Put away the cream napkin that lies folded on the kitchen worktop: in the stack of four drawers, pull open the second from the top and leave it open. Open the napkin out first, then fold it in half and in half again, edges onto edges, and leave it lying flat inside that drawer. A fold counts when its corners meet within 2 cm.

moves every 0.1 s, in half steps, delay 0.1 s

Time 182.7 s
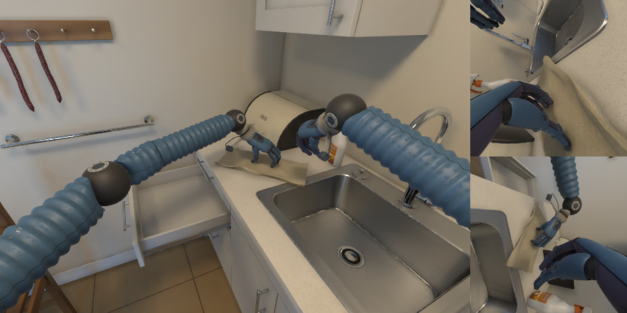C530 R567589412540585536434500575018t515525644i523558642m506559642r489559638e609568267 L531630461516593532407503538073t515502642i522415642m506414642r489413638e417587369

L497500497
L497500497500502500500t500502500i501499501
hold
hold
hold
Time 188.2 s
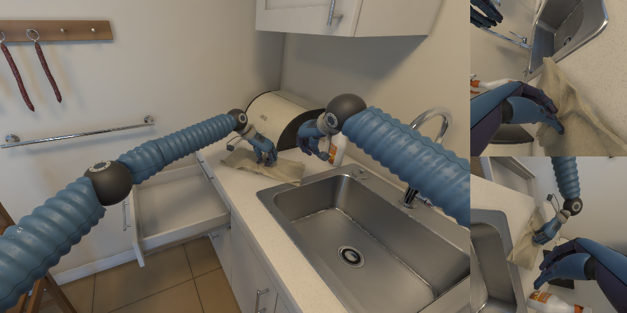C530 R567589412540585536434500575018t515525644i523558642m506559642r489559638e609568267 L532630461513593533407500537022t515478644i523441641m506441642r489440637e419586368

Lt500507500i501487502m500495500r500495500
Lt500505500
Lt500504500i501486502m500494500r500494500
Lt500501500i501488501
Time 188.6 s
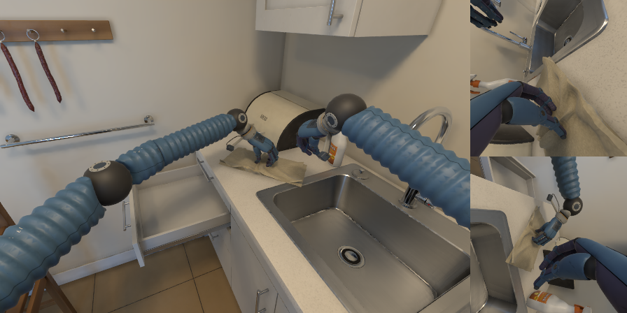C530 R567589412540585536434500575018t515525644i523558642m506559642r489559638e609568267 L531630461513593533407500537036t515486644i523433642m506436642r489435637e419586368

Lt500502500i501486501m500494500r500494500
hold
Lt500504500i501488501m500495500r500495500
hold
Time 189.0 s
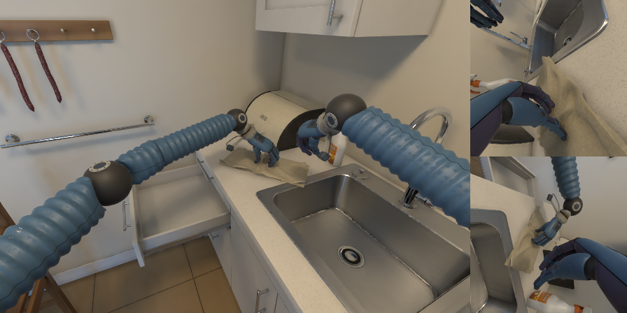C530 R567589412540585536434500575018t515525644i523558642m506559642r489559638e609568267 L531630461514593533407500537046t515488644i523424642m506429642r489429637e419586368

hold
Lt500504499i501492501m500497500r500496500
Lm500496500
Lt500504499i501492501r500496500
Lt500504500i501491501m500496500r500496500
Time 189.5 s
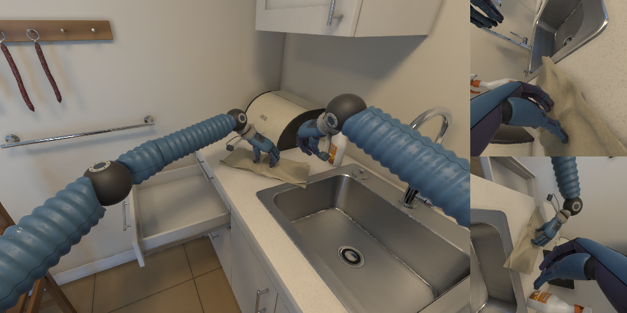C530 R567589412540585536434500575018t515525644i523558642m506559642r489559638e609568267 L531630461514593533407501537056t515493644i523419642m506424642r489423638e419586368

hold
Li502494501
Lt500503499i502494500m500497500r500497500
Lt500504499i502493500m500496500r500497500
Lr500497500
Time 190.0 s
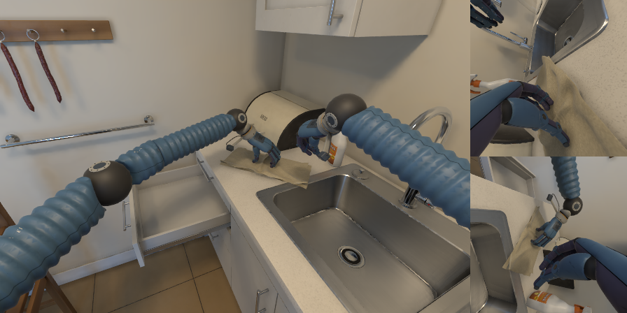C530 R567589412540585536434500575018t515525644i523558642m506559642r489559638e609568267 L531630461514593533407501537064t514497643i523416642m506420642r489419637e418586368

Lt500505499i501491500m499495500r500495500
Lr500496500
Lm500498500
Li501496501
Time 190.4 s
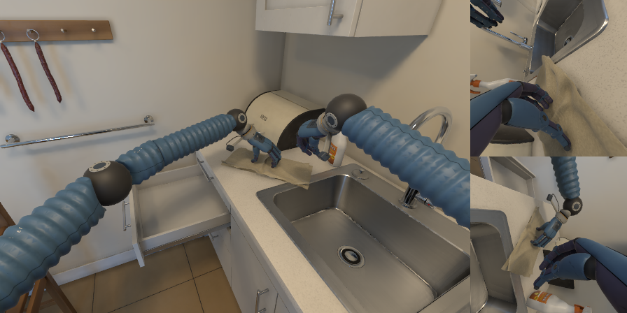C530 R567589412540585536434500575018t515525644i523558642m506559642r489559638e609568267 L531630461514593533407501537076t514503642i523410642m506414642r489414637e418586368

L497502497i501498501
Li501499501
hold
Li501500501
Li501501501
hold
Li502501501
Li502502500
L495502498
L495494498i501503500
L496486499t501498500i500502500m500502500r500502500
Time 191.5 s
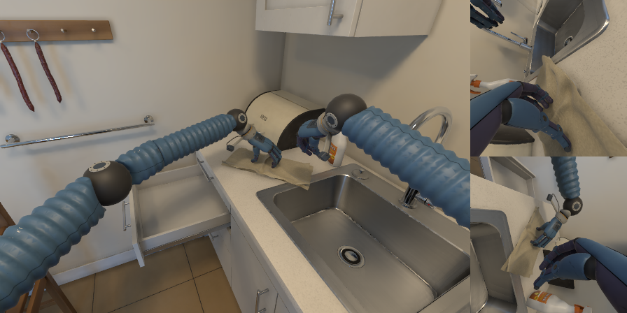C530 R567589412540585536434500575018t515525644i523558642m506559642r489559638e609568267 L532630461514593533407501537076t514504642i523411642m506414642r489413637e418586368

L499482504502498499500i499504500
L503482509503492497500t500496501i499502500r500505500
L508488516507486496500t500492502i499505500m500503500r500506500
L512494521509482495500t500501500i500501500m500501500r501500500
